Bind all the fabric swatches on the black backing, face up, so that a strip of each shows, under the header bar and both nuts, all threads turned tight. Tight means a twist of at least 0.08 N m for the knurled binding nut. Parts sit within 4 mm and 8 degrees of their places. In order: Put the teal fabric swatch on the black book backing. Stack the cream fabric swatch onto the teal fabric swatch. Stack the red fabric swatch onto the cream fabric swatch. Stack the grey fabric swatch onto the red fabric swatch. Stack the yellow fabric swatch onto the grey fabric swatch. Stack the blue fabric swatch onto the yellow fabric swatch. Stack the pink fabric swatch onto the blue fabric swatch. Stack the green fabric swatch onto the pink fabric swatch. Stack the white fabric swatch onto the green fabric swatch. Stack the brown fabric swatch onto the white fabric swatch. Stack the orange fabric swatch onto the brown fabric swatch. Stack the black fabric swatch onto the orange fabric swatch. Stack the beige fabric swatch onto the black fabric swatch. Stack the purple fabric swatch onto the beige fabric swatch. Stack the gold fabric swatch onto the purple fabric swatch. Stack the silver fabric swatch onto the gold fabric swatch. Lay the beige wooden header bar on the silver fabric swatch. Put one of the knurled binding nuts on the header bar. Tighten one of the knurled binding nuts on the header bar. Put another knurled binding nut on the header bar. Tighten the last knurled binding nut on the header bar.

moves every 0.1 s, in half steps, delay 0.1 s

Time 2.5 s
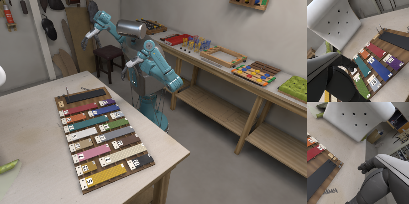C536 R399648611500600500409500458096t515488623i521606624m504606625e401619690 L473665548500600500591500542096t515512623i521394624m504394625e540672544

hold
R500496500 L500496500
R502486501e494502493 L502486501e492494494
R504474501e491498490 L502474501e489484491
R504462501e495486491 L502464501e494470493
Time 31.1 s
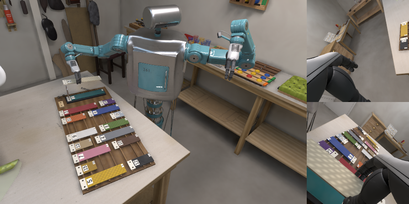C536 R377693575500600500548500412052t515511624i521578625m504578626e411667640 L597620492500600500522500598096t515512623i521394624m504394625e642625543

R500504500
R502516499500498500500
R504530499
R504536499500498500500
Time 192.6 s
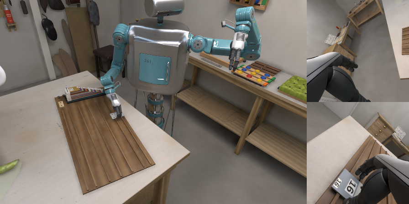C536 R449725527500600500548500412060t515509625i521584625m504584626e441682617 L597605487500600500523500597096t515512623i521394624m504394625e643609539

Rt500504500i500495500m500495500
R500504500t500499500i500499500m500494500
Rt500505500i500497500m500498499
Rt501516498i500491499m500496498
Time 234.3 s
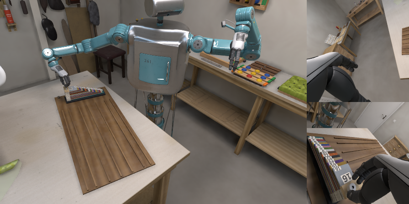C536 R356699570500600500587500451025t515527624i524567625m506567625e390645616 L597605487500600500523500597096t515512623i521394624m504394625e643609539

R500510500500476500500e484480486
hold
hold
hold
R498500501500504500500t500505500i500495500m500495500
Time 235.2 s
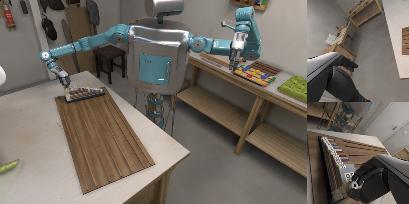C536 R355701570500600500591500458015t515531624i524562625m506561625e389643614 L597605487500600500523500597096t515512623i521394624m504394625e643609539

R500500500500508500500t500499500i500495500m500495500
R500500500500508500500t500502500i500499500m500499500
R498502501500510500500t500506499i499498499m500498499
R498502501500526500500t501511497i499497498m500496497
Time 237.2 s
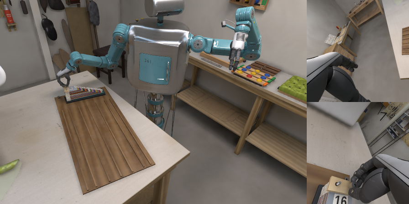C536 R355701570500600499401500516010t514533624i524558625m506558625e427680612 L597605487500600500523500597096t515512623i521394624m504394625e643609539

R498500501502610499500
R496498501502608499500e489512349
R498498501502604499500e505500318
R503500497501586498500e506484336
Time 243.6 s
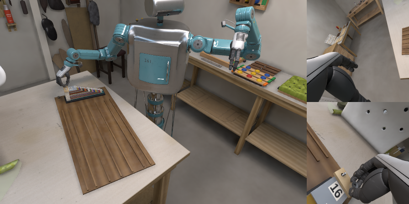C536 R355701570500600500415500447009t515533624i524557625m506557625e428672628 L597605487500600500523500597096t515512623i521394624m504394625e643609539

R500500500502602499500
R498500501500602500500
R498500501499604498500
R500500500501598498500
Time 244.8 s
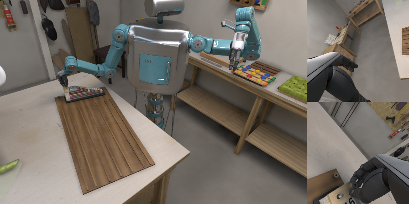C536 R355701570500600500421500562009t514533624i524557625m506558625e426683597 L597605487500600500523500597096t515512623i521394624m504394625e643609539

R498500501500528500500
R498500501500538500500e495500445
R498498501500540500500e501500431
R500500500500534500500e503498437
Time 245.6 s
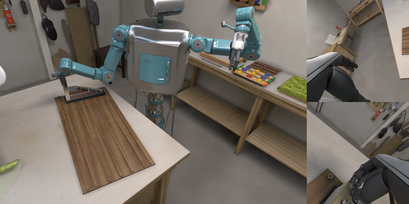C536 R354701570500600500447500585009t512533623i524556625m506558625e426683583 L597605486500600500523500597096t515512623i521394624m504394625e643609539

R501498502500506500500e503500487
R501498502500514500500e502498470
R500500500500528500500e500492448
R500498500500540500500e499486432
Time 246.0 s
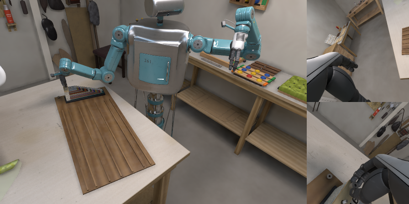C536 R354701571500600500452500588009t512533623i524557625m506558625e426682577 L597605487500600500523500597096t515512623i521394624m504394625e643609539

R500498500500542500500e497482430
R500500500500536500500t508515496m500492497e494482443
R502498499500520500500
hold
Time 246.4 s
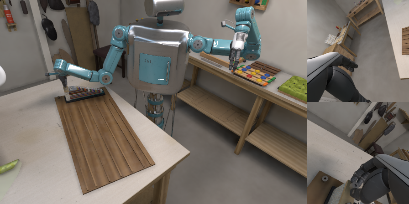C536 R354701571500600500478500597010t511533623i524557625m507559625e426679566 L597605486500600500523500597096t515512623i521394624m504394625e643609539

R502500499500502500500t510515495i498492498m499491496
hold
R500500500
Rt507511496i499493497m499493497
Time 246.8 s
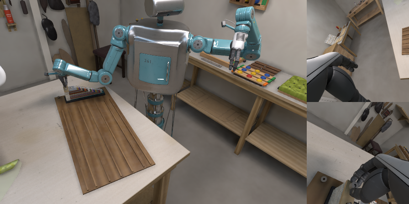C536 R354701571500600500479500598010t512534624i524558626m506559625e425679565 L597605487500600500523500597096t515512623i521394624m504394625e643609539

R500500500500498500500t502504499i499498499m500498499e504498493
R500500500500496500500t500499500i500501500m500501500e509498487
R500500500500496500500t500499500i500502500m501502500e509498487
R500498500500494500500t500499500i500502500m500502500e507500490
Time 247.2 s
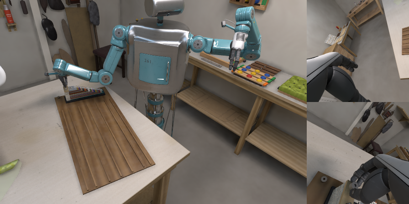C536 R354701571500600500476500597013t512532624i524559626m506560625e427678564 L597605487500600500523500597096t515512623i521394624m504394625e643609539

R500492500500482500500t500498500i500502500m500503500
R500486500500466500500t501494500i500507500m500506500
R500490500500444500500t502495500
R500496500500422500500t503497501
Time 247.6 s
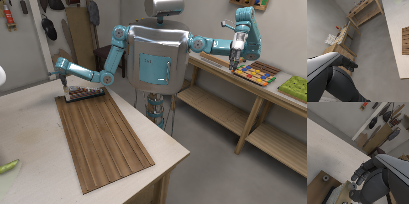C536 R354699571500600500453500588023t512527624i524565625m507566625e430681567 L597605487500600500523500597096t515512623i521394624m504394625e643609539

R500500500500406500500e534532590
R500500500500398500500
R500500500500394500500i499500500
R500500500498394501500e512506603
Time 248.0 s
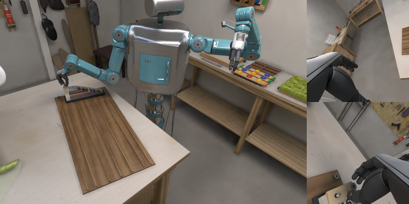C536 R355699571500600501406500535026t515526625i524567625m507567625e436686586 L597605487500600500523500597096t515512623i521394624m504394625e643609539

R498500501498402501500
R498500501498412501500
R500506500498432499500
R500512500498452499500
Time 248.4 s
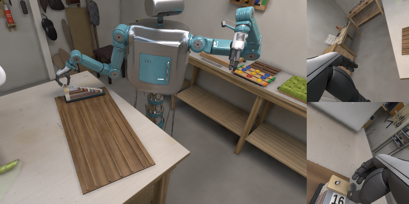C536 R355699570500600500404500473026t515526625i523567625m507567625e435685604 L597605487500600500523500597096t515512623i521394624m504394625e643609539

R500512500500476500500
hold
R500500500
hold
Rt501504500i500497500m500497500
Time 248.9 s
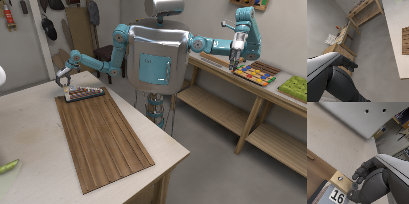C536 R354701570500600500407500462026t515526625i523567625m507567625e435684607 L597605487500600500523500597096t515512623i521394624m504394625e643609539

R498500501500502500500t501506500i500495500m500495500
R498500501500506500500t500506500i500495500m500495500
R498502501500506500500t500506500i500495500m500495500
R500502500500506500500t500500499i500495500m500495500
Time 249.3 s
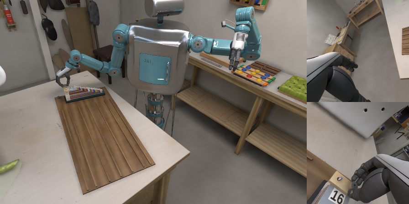C536 R354701571500600500406500465016t515531625i523561626m507561625e435684606 L597605487500600500523500597096t515512623i521394624m504394625e643609539

R500500500500508500500t500500499i500495500m500495500
R500500500500508500500m500495500
R500500500500508500500t501505499i500498499m500499499
R500500500500508500500t501512497i499496498m499497498
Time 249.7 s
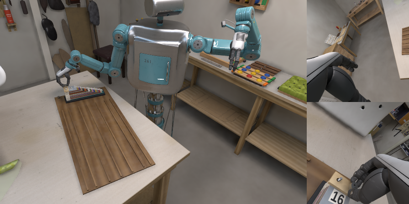C536 R354701571500600500404500470013t515530624i524558626m507557626e436685605 L597605487500600500523500597096t515512623i521394624m504394625e643609539

R500500500500516500500t502518495i499493497m499494496
R500500500500526500500t502519494i498492497m499493496
R500500500500540500500
R500500500500548500500t504517495m500493497
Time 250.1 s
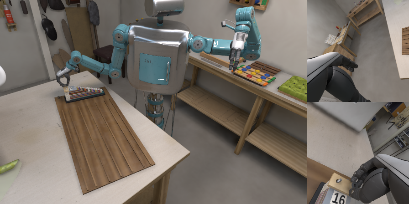C536 R354701571500600500401500489010t513532624i524558625m506557624e437686600 L597605487500600500523500597096t515512623i521394624m504394625e643609539

R498498499500540500500
R498498499500526500500t506517495
R498500501500514500500
hold
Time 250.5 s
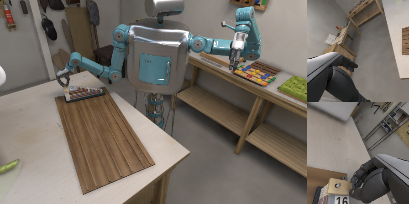C536 R354701571500600500401500510010t512532624i523557625m506557625e438687593 L597605487500600500523500597096t515512623i521394624m504394625e643609539

hold
R498500499500504500500
R498500499500514500500
R498500499500528500500
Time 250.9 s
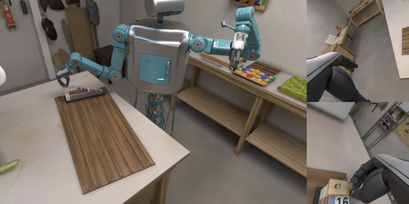C536 R354701571500600500401500517010t513532624i523557625m506557625e438687592 L597605487500600500523500597096t515512623i521394624m504394625e643609539

R498500501500540500500
R500500500500540500500t507518495
R500500500500534500500
R498500501500522500500
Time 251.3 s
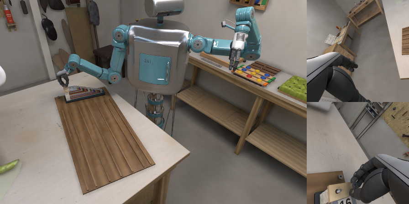C536 R354701570500600500408500540009t512533624i523556625m506558625e437686584 L597605486500600500523500597096t515512623i521394624m504394625e643609539

R499500502
hold
hold
R499500502500502500500t504509498i499497499m500495498
R499498502500504500500t500500499i499500500m500499500
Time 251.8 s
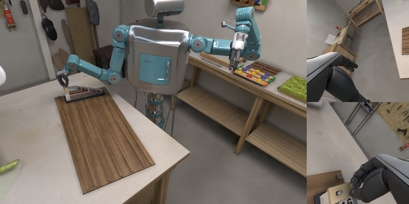C536 R354701570500600500410500544010t512532624i523556625m506558625e437686583 L597605486500600500523500597096t515512623i521394624m504394625e643609539

R499498502502506499500t500499500i500501500m500501500
R501496502t501499500i500502500m500502500
R502480499t501499500i500502500m500503500
R500464500498498501500t501499500i500502500m500503500
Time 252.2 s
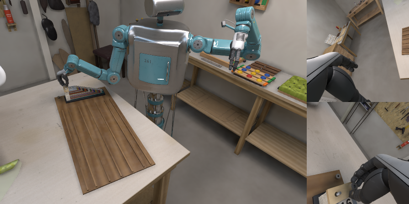C536 R354699571500600500411500546015t512530625i523559625m507560625e436686582 L597605487500600500523500597096t515512623i521394624m504394625e643609539

R494468500498486501500t502493500i500509500m500509500
R489482499500472500500t502492500i500511500m500510500
R487492499500464500500t502494500i500509500
R485498500500462500500i501505500
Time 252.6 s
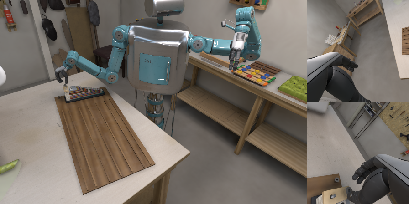C536 R352694571500600500405500530032t514523625i523569625m507570625e433685585 L597605487500600500523500597096t515512623i521394624m504394625e643609539

R486500502500462500500e490498538
R485500500500462500500t501500500e490496538
R485500500500462500500e489494534
R485500500500462500500e488494532
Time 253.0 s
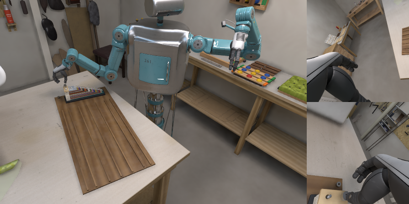C536 R349694571500600500400500503034t515522625i524571625m507571625e430684592 L597605487500600500523500597096t515512623i521394624m504394625e643609539

R487500499498462501500
R487500499498462501500
R485500500500462500500
R485500500500462500500
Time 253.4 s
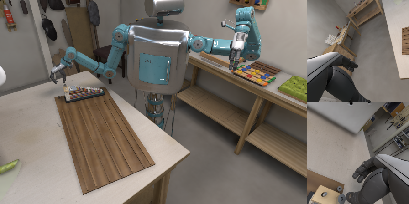C536 R346694570500600500404500471034t515522625i524571625m507571625e427683599 L597605487500600500523500597096t515512623i521394624m504394625e643609539

R485500500500464500500
R485502500498464501500
R485512500498462501500
R486524502500462500500
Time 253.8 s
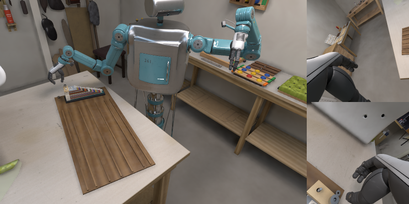C536 R343695570500600500414500449034t515522625i524571625m507571625e423680604 L597605487500600500523500597096t515512623i521394624m504394625e643609539

R488538501500462500500
R487550499500462500500
R485556500500462500500
R485560500500464500500
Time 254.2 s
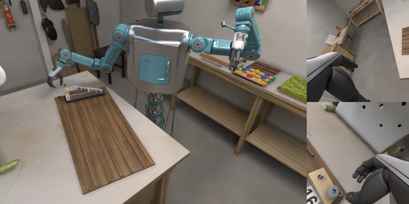C536 R340705570500600500432500427034t515522625i524571625m507571625e420678608 L597605487500600500523500597096t515512623i521394624m504394625e643609539

R487566499500466500500
R489568499500472500500
R494560500498484501500
R498546499498494501500
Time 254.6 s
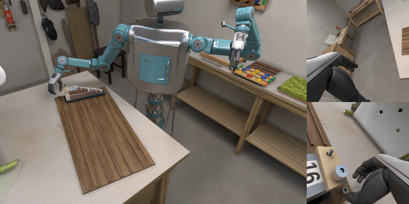C536 R338719570501600500447500415034t515522625i524571625m507571625e417676609 L597605487500600500523500597096t515512623i521394624m504394625e643609539

R500526500
hold
hold
hold
R500508500t500506500i500496500m500495500
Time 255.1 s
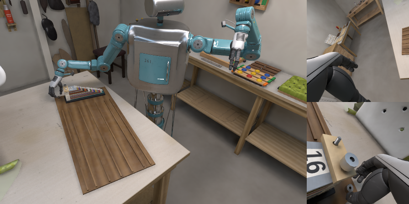C536 R338722570500600499448499415034t515522625i524571625m507571625e417676608 L597605487500600500523500597096t515512623i521394624m504394625e643609539

R502518501
R502522499t500505500i500496500m500495500
R500518500t500505500i500496500m500495500
R500510500t500505500i500496500m500495500
